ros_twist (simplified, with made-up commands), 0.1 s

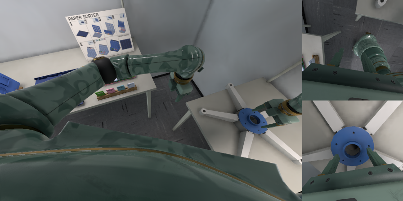R 390 -535 91, 0 0 -100, -97 -24 0, 84. L 389 -57 190, 0 0 -100, -89 -46 0, 54. Base. Camera 114 12 618, 45 9 -89, 19 -98 0

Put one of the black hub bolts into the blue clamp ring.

right_twist: {linear: {x: 0.000, y: 0.000, z: 0.000}, angular: {x: 0.00, y: 0.00, z: 0.00}}
right_gripper: {position: 0.084}
left_twist: {linear: {x: 0.001, y: 0.003, z: 0.000}, angular: {x: 0.00, y: 0.00, z: 0.00}}
left_gripper: {position: 0.054}
cmd_vel: {linear: {x: -0.016, y: -0.022}, angular: {z: -0.08}}
